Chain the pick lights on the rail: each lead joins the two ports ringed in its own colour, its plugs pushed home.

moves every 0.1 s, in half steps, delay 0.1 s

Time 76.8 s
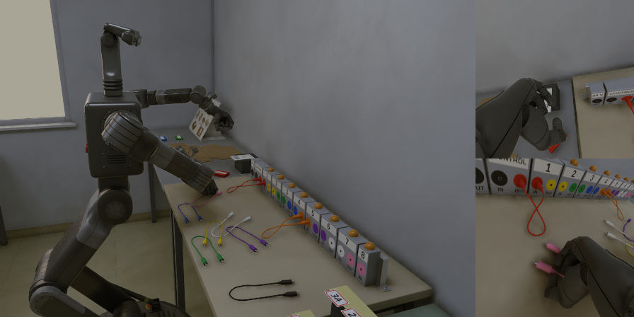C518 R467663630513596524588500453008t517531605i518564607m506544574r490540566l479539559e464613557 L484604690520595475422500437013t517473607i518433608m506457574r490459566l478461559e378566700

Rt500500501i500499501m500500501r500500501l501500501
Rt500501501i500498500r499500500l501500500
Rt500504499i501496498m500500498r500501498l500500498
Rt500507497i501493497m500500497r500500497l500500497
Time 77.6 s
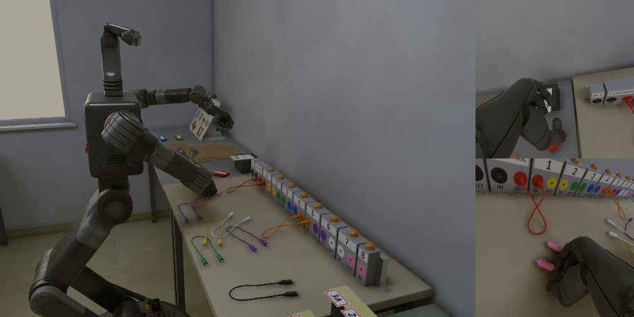C518 R467664630513596524589500453000t518539603i519556605m506543569r490540562l479540556e463615556 L484604690520595475422500437013t517473607i518433608m506457574r490459566l478461559e378566700

Rt500505499i501495499m500500497r500500497l500500498
Rt500506498i501494498m500500497l500500498
R498492499m500500497r500501497l500500498
R500478500t501507498i501494498l500501498
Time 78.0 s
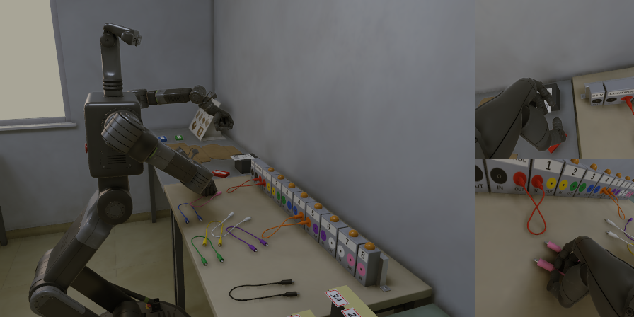C518 R467664630513596524588500453000t518539604i519555606m506543565r490540559l479540553e463615556 L484604690520595475422500437013t517473607i518433608m506457574r490459566l478461559e378566700

R501452498t501506498i501495498m500501498
R501424498t500503499i500497499r500501499l500501499e528462512
R502400492502502501500t500502499i500497499m500501499e562400525
R504378486500504500500r499502500e580344534
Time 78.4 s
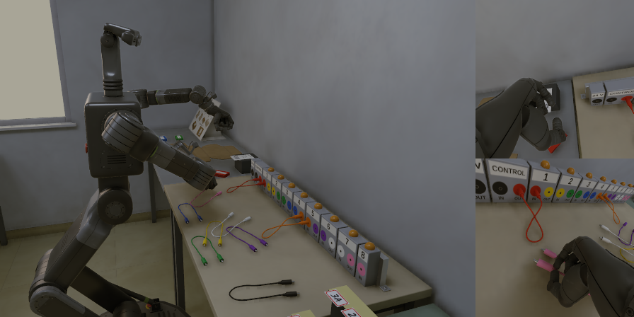C518 R467654630513596524588500453000t518539605i519555607m506544563r490542556l478541551e466612557 L484604690520595475422500437013t517473607i518433608m506457574r490459566l478461559e378566700

R508366479500508500500t501504498i501496498e570320530
R508362475499510502500t501505498i501495498r500501500e549326520
R508362475499512502500t501506497i501494497r500500499e529340510
R508360475498512503500t500507497i501493497e518346501
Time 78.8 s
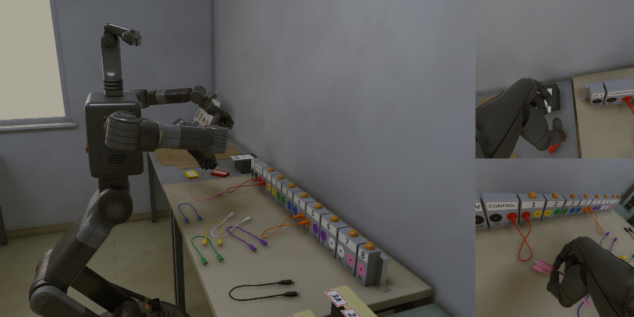C518 R469629627514596524586500449000t518539605i519555607m506545563r490543557l478542551e479581562 L485604690520595475422500437013t517473607i518433608m506457574r490459566l478461559e378566700

R507360476498514503500t501508496i502493496e505354496
R507362476498514503500t501509496i502492496e496362488 Le497498501
R508358475499516502500e486362480
R511362469501516503500e476356469
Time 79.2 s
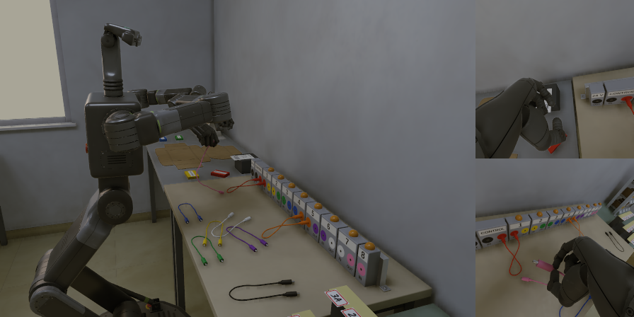C518 R470603622515596522581501442000t518540606i521555607m506545563r490543556l478542551e482553561 L485604690520595475422500437013t517473607i518433608m506457574r490459566l478461559e378566700

R516374454501518503500e470352452
R525392431501518503500t501507496e469360430
R533424406499520502500t501504498i499495498e490400412
R541460385499518502500t501506497i499495497e500426400
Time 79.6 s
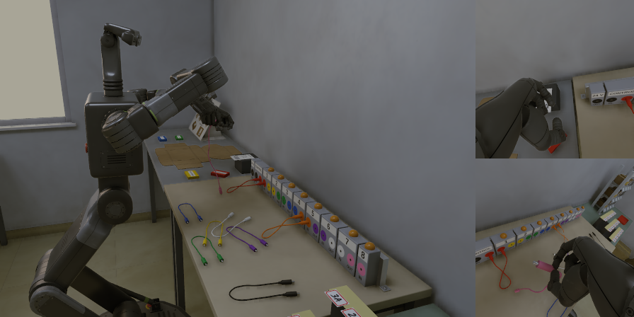C518 R474580612516596521574502432000t517540606i521555608m506545563r490543556l478542551e477525551 L484604690520595475422500437013t517473607i518433608m506457574r490459566l478461559e378566700

R547488372498518503500i500493496e492428388
R549502368500518504500t501508496e482432386
R548506370501518503500t501509495i501492495e486454387
R546508369499518502500i502491495e477458391
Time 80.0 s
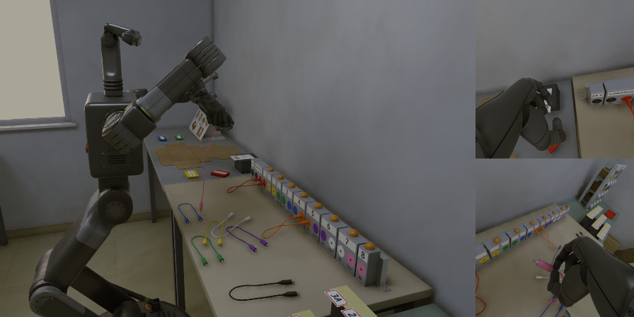C518 R484578588516597519565504424000t517539606i519555608m506545563r490543556l478542551e476511529 L485604690520595475422500437013t517473607i518433608m506457574r490459566l478461559e378566700

R547508372499518502500t502509495e473464393
R548506370499518502500e480482390
R548506370501516503500e494510385
R548508370499516502500e498526382
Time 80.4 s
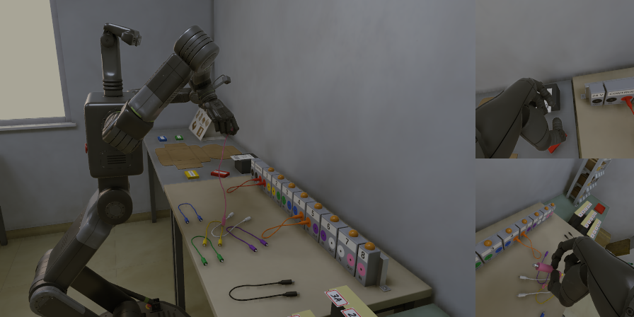C518 R493579564517597517556505417000t517539606i523554608m506545563r490543556l478542551e472504507 L484604690520595475422500437013t517473607i518433608m506457574r490459566l478461559e378566700

R548508370499516502500e498538380
R548510370499516502500e494552378
R545512371499514502500e486558380
R543518370499514502500e476562385
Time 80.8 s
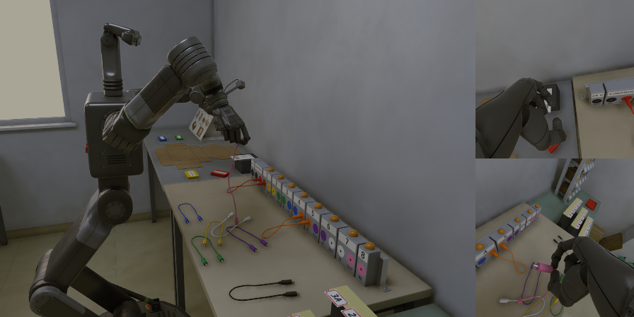C518 R502581539517597516547506412000t517539606i523554608m506545563r490543556l478542551e472512482 L484604690520595475422500437013t517473607i518433608m506457574r490459566l478461559e378566700

R535528372499514502500e470566394
R528546375499514502500e474592396
R522564382500514500500e476610404
R519578390500512500500e474624415
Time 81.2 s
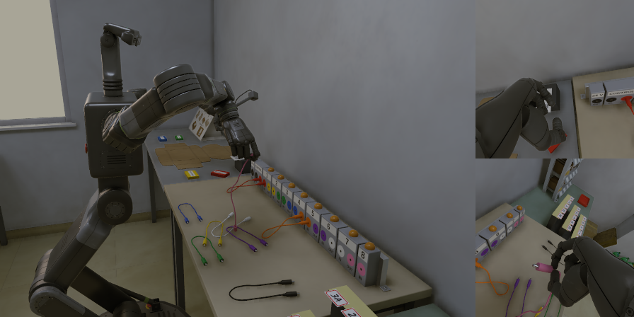C518 R509588514517597515539507408000t517539606i523554608m506545563r490543556l478542551e467526460 L484604690520595475422500437013t517473607i518433608m506457574r490459566l478461559e377566700

R527586397500510500500e470624429
R538590406498508499500e468610444
R552592412498506499500e473590463
R565592422e481564477
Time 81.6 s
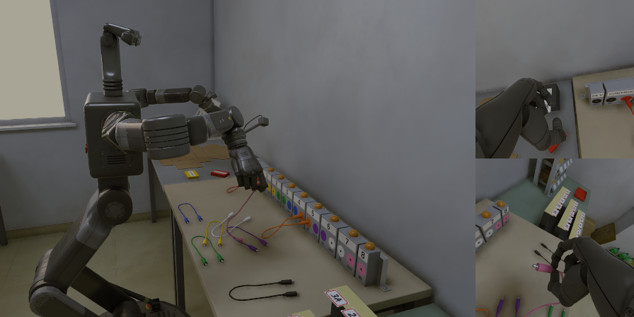C518 R515605495517598514533507406000t517539606i523554608m506545563r490543556l478542551e461549445 L484604689520595475422500437013t517473607i518433608m506457574r490459566l478461559e377566700

R576592431e499540495
R584590441e513526505 Le498500499
R591590450
R593590458
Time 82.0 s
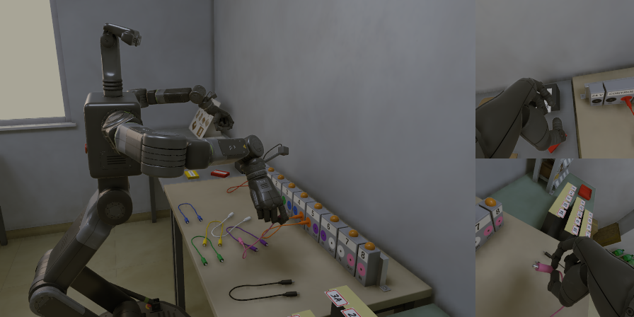C518 R530623482517598513532507405000t517539606i523554608m506545563r490543556l478542551e460559443 L484604689520595475422500437013t517473607i518433608m506457574r490459566l478461559e377566700

R599590466
R603588476
R599582487e569530560
R590576498e569534567
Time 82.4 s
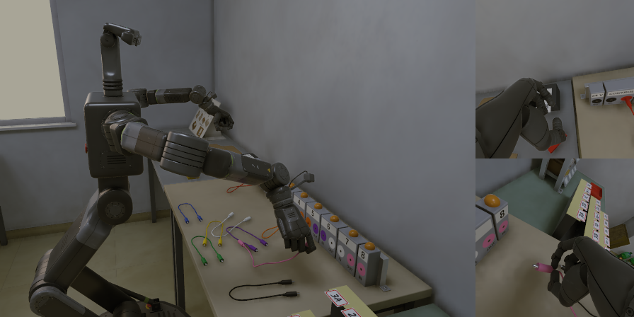C518 R548641475517598513532507406000t517539606i523554608m506545563r490543556l478542551e470561450 L484604689520595475422500437013t517473607i518433608m506457574r490459566l478461559e378566700

R573562506
R556544512
R537528513
R517512510
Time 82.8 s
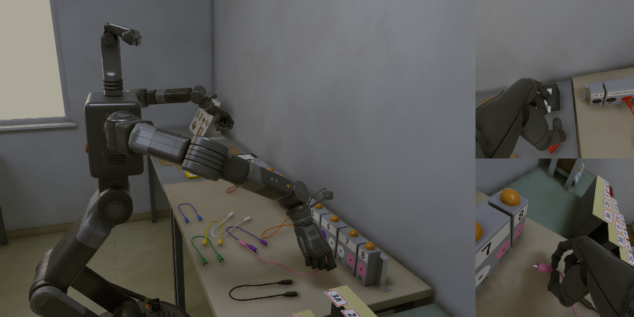C518 R561653475517598513532507406000t517539606i523554608m506545563r490543556l478542551e480567461 L485604689520595475422500437013t517473607i518433608m506457574r490459566l478461559e378566700

Rt502508496i498493496
Rt501505498i497496498
Rt501504498i497497498
Ri499496498
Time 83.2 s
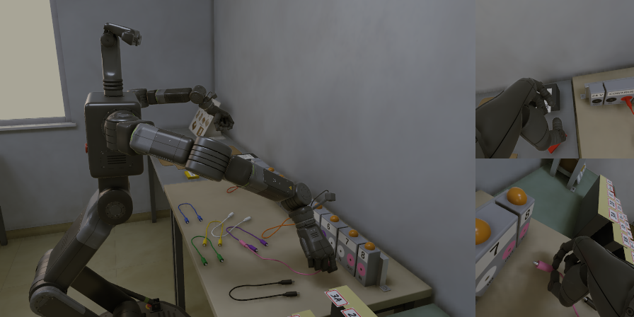C518 R562654476518598513532507406000t517539606i520554608m506545563r490543556l478542551e482568464 L485604689520595475422500437013t517473607i518433608m506457574r490459566l478461559e378566700

hold
R499496502m500500501
hold
R499496502
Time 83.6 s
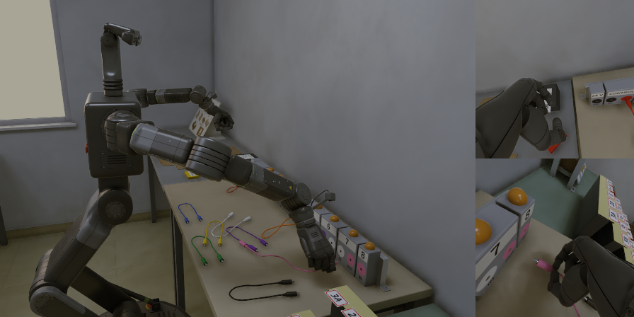C518 R563654476518597513532507406000t517539607i519554608m506545563r490543556l478542551e482568464 L485604690520595475422500437013t517473607i518433608m506457574r490459566l478461559e378566700

hold
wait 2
R517496506494504517500
R536494514488506532500
R542494523490504529500t501505497
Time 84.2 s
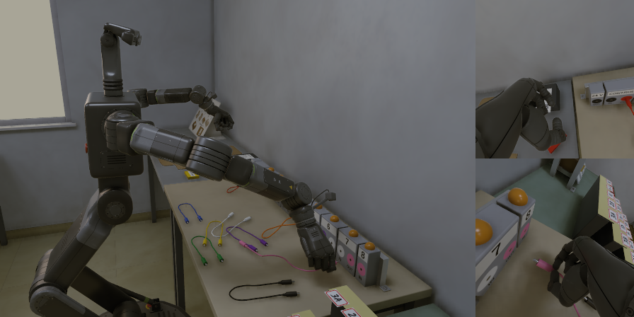C518 R563654476515598512531507405000t517539606i519554608m506545564r490543556l478542551e484568466 L484604689520595475422500437013t517473607i518433608m506457574r490459566l478461559e378566700

R535498519
R524498510
R517498506t501505498
R514496504r500500501
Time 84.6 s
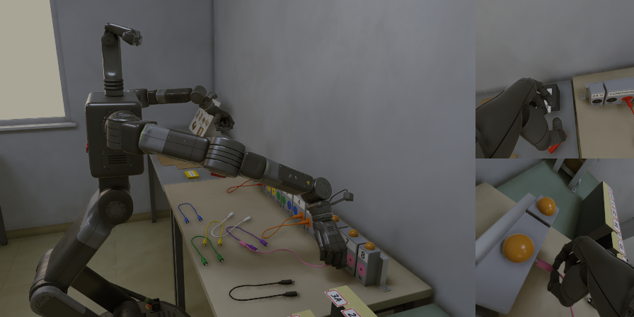C518 R570653479502600507529506404000t517539606i519554608m506545564r490543556l478542551e491572480 L485604690520595475422500437013t517473607i518433608m506457574r490459566l478461559e378566700

R516498505502500497500
R512498503504500486500
R508498502509502473500
R507496504513502463500t502506497i501494497r500500499
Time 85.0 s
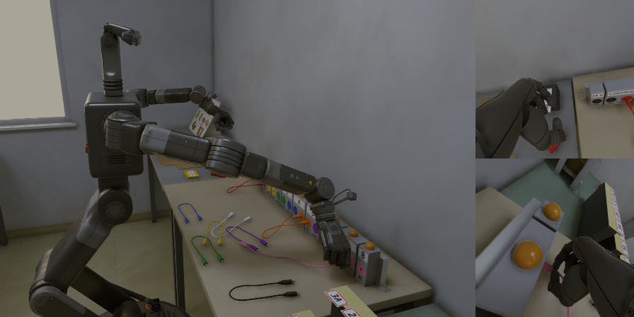C518 R573654480505600508529506404000t516539607i519555608m506545564r490543557l478542551e492573482 L485604690520595475422500437013t517473607i518433608m506457574r490459566l478461559e378566700

R508496507513502463500t503507496i501493496m500500499e482486456
R512496512508500475500t503508495i501492495
R517494515t503509495i501491495
R520492517t503510494i502490494
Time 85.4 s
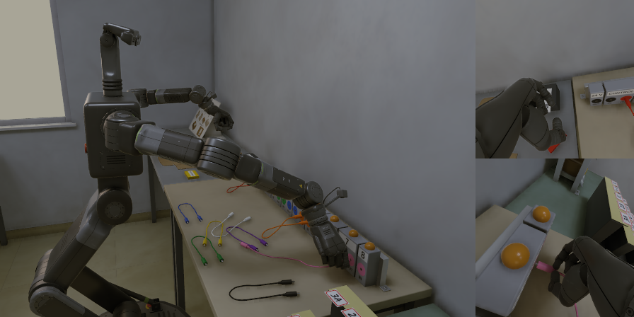C518 R574654480526596514529507404000t516539607i519555609m506545563r490543556l478542551e488571474 L484604689520595475422500437013t517473607i518433608m506457574r490459566l478461559e378566700

R524490519t503511494
R521490520
hold
hold
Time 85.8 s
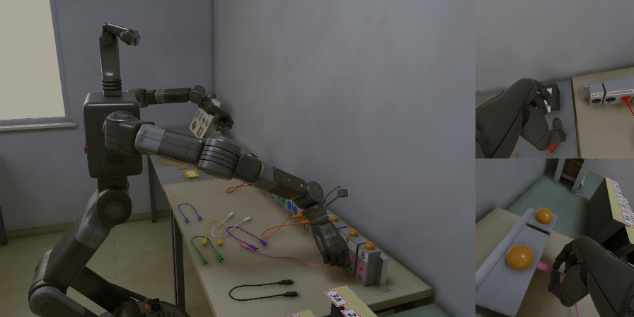C518 R575653481526595514528507404000t515539607i519555609m506545563r490543556l478542551e489571475 L484604689520595475422500437013t517473607i518433608m506457574r490459566l478461559e378566700

R508496507t503510494r500501500
R501498503503498499500t503505496i501495496m500500502r500500502l500499501
R499498502t502496498i500504498m500499507r500499504l501498505
Rt502490500i499510499m500500507r500497508
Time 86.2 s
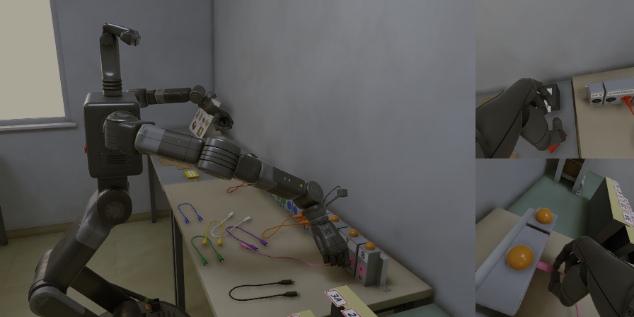C518 R575653481527595515528507404000t516539607i519555608m506545563r490543557l478541551e489571474 L484604689520595475422500437013t517473607i518433608m506457574r490459566l478461559e377566700

R499492502t501488502i499510500m500500505l500499503
R494486499t501490502i499509501r500499505l500500502
R478478494t500497500i500503501m500499504l500500502
R465468493500498500500
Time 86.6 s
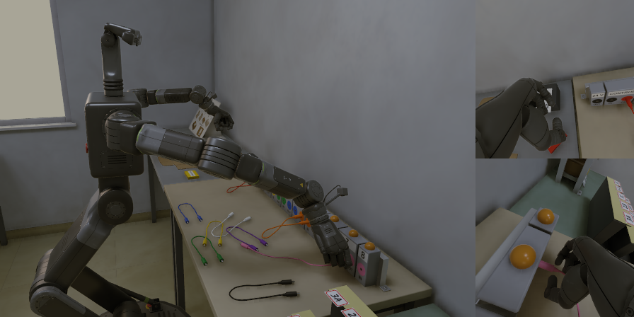C518 R575652482527595516529508405012t518528607i518566607m506544570r490540565l478539556e488571473 L485604690520595475422500437013t517473607i518433608m506457574r490459566l478461559e377566700

R449460495499480497500i500499500m500500503l500500502
R438460502500460496500
R431466510500442496500e424474408
R431472517502432497500l501500501e421482418
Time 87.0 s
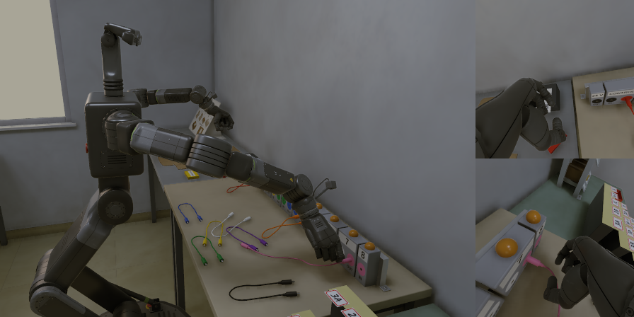C518 R567646481526595518540507409012t518528607i518566608m506543574r490540566l478539559e480566461 L485604690520595475422500437013t517473607i518433608m506457574r490459566l478461559e377566700

R436482522503428495500e420492427 Le500504500
R440484522504426493500
R442494523503426495500
R445494525505426496500
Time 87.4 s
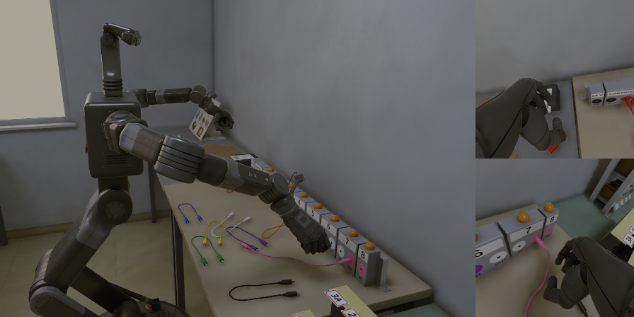C518 R554642485518594530578506437012t518528607i518566608m506544574r490540566l479539559e465563447 L484604689520595475422500437013t517473607i518433608m506457574r490459566l478461559e378566700

R447498526504428498500
R450500526504432498500
R457502525504436498500
R463504522507440497500
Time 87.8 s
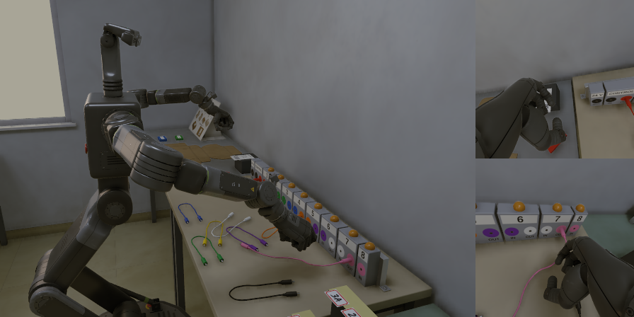C518 R543642490503593537598505480012t518528607i518566608m506544574r490540566l479539559e455565440 L484604689520595475422500437013t517473607i518433608m506457574r490459566l478461559e378566700

R466506522505444499500
R466508522505444499500
R465508523504442498500
R464512525505438499500e515514509 Le501500498
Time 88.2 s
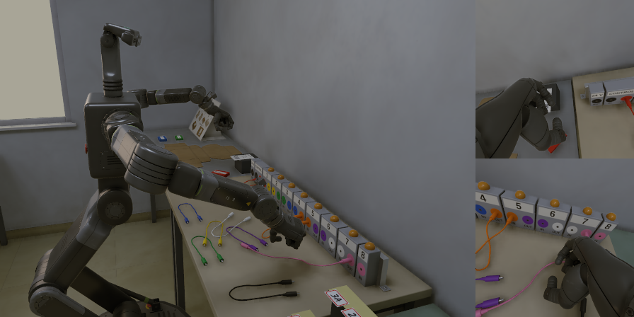C518 R535643494489591539598504518012t518528607i518566608m506544574r490540566l479539559e453566439 L484604689520595475422500437013t517473607i518433608m506457574r490459566l478461559e378566700

R461514530504432500500
R460520532506428501500
R462522533506424501500
R466526529508428502500
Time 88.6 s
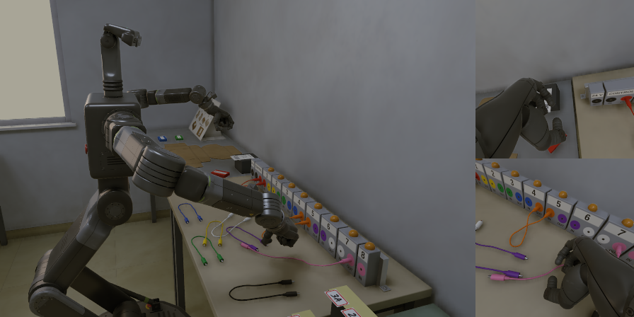C518 R527646499473590534582503558012t518528607i518566608m506544574r490540566l479539559e458568442 L484604689520595475422500437013t517473607i518433608m506457574r490459566l478461559e378566700

R474530524506434501500
R480532518503448502500
R486532512502466501500
R491526507502482501500
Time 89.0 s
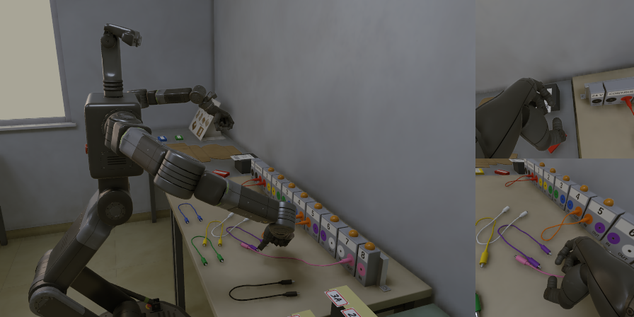C518 R521652504460589523549500587012t518528607i518566608m506544574r490540566l479539559e468573449 L485604689520595475422500437013t517473607i518433608m506457574r490459566l478461559e378566700

hold
R497502501500498500500
hold
hold
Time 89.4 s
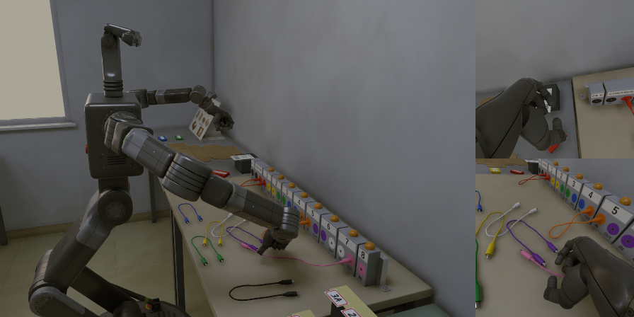C518 R520655504457588520542500591012t518528607i518566608m506544574r490540566l479539559e470575452 L485604689520595475422500437013t517473607i518433608m506457574r490459566l478461559e378566700

R500512507t500503500i500497500
R502528513t500502499i500498499
R502536515t500505498i500496498m500500498r500500498l500500499
R502534513t500501500i500499500m499500500r500500501l500499500e506528513
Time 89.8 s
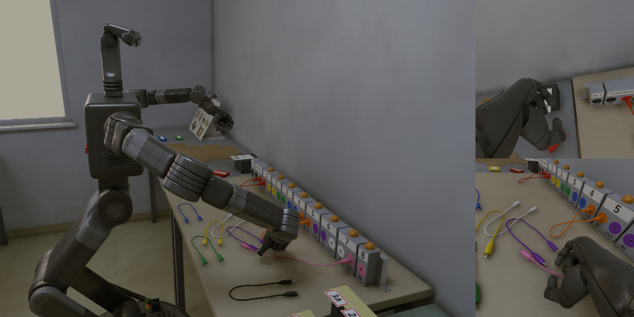C518 R520658505457588520542500591009t518530606i518565608m506544574r490540566l479539559e471576453 L484604689520595475422500437013t517473607i518433608m506457574r490459566l478461559e378566700

R502526508t500501500i500497500m500500499r500500499l500500499e501526510
R498520503t500499501i500499501m500500501r500500501l500500501e497520505
Rt500501499i500498499
R498504499t500500501i500500501
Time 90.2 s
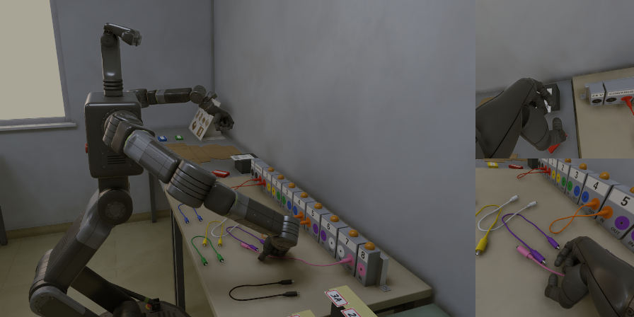C518 R521663507457588520542500591006t518532606i518562607m506543573r490540565l479539559e472581455 L485604689520595475422500437013t517473607i518433608m506457574r490459566l478461559e378566700

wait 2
Rt499499501i499501501
Rt499504501i500496501
hold
Ri501495500
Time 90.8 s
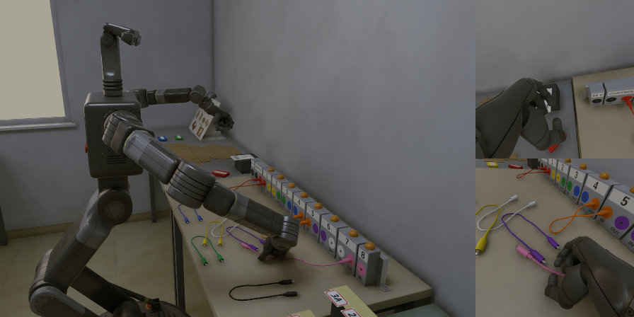C518 R521663507458588520542500591005t518532606i518561608m506543574r490540566l479539560e472581455 L484604690520595475422500437013t517473607i518433608m506457574r490459566l478461559e378566700

Rt499503500i500495500
Ri500495500
Ri500495500
Rt499502500
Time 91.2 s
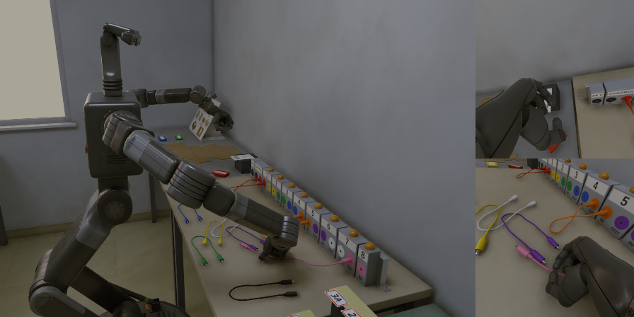C518 R521663507458588520542500591000t518537606i519555608m506543574r490540566l479539560e472581455 L484604689520595475422500437013t517473607i518433608m506457574r490459566l478461559e378566700

Rt499502500i500498500
Rt499503500i500496499
Rt499504500
Ri501496499
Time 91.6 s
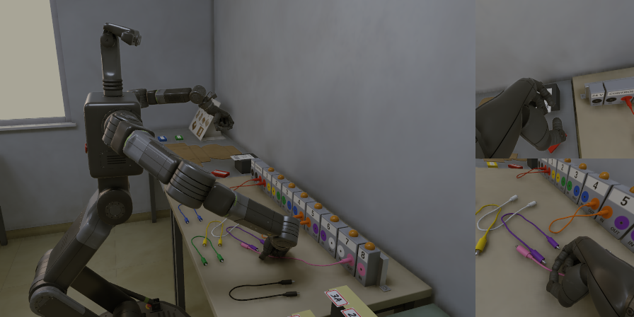C518 R521663507458588520542500591000t518538606i519552608m506543574r490540566l479539560e472581455 L484604690520595475422500437013t517473607i518433608m506457574r490459566l478461559e378566700

Rt499502499i500498499
Rt500505497i501495497m500500498r500500498l500500498
Rt500508495i501492495m500500497r500500497l501500497
Rm500500497r500500497
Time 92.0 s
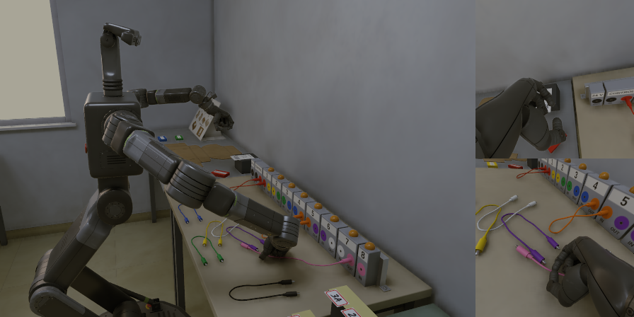C518 R521663507458588520542500591000t518538606i519552608m506543573r490540566l479539559e472581455 L484604690520595475422500437013t517473607i518433608m506457574r490459566l478461559e378566700

Rm500500497r500500497l501501497
Rm500500497r500500497
R496500500m500500497r500500497l500500498
R498500496i496494497m500500497r500500497l500500498
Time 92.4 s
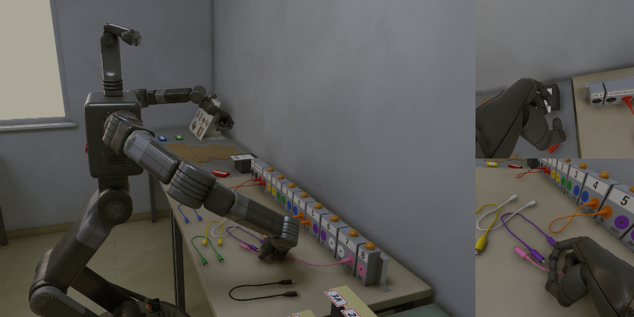C518 R521664507458588520542500591000t520538606i524550608m506544569r490540562l479540555e472581455 L484604690520595475422500437013t517473607i518433608m506457574r490459566l478461559e378566700

R499500490m500500497l500500498
R506502478i498494496m500500497r500501497l500501498
R511502467i501492495m500500497l500501498
R514502457m500501498
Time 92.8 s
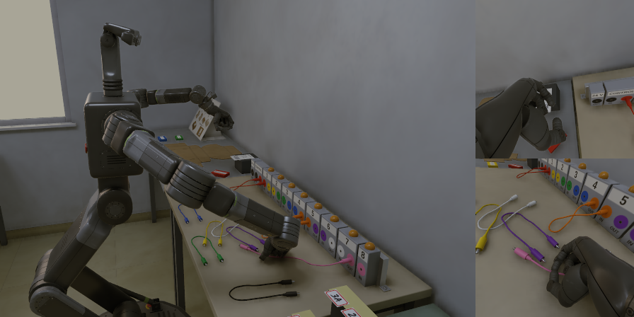C518 R521663506458588520542500591000t518538606i521551608m506544565r490540558l479540553e472581455 L484604690520595475422500437013t517473607i518433608m506457574r490459566l478461559e378566700

R515502451r499501499l500501499
R516502449m500501499e497518505
R515502451r500501499e500522507
R512502456r500502499e500520507
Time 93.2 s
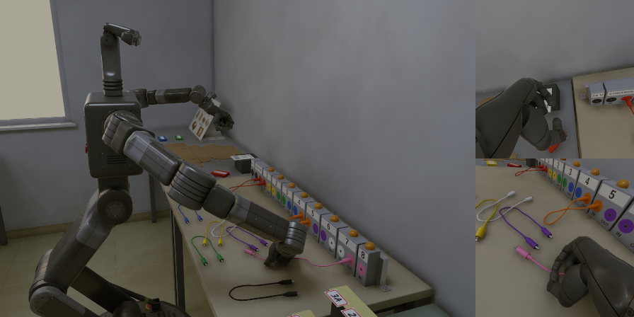C518 R525663498458588520542500591000t518538606i519551608m506545563r490541557l478542551e473583456 L484604690520595475422500437013t517473607i518433608m506457574r490459566l478461559e378566700

R508502467
R505502480
hold
hold
